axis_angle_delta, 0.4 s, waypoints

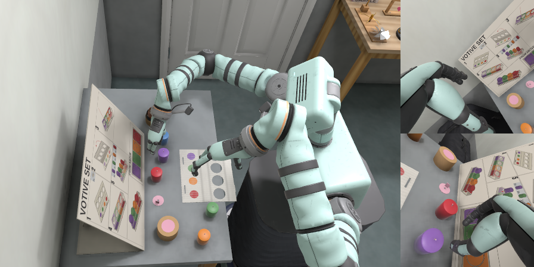R 545 -130 888, 0 -1 -100, 51 86 -1, 18, tips 13 17 105, 13 59 105, 5 36 63. L 434 129 1194, 0 0 -100, -100 0 0, 81, tips 13 10 103, 18 -89 104, 3 -90 105. Camera 610 512 1881, -18 -56 -81, -98 14 12

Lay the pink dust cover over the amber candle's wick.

right position: 0.3 11.6 -1.4; rotation: 0.07 0.01 1.00 6.7; gripper: 0.9; thumb: 0.0 0.6 0.0; index: 0.0 -0.6 0.0; middle: 0.0 0.0 0.0
left position: 0.0 0.1 0.0
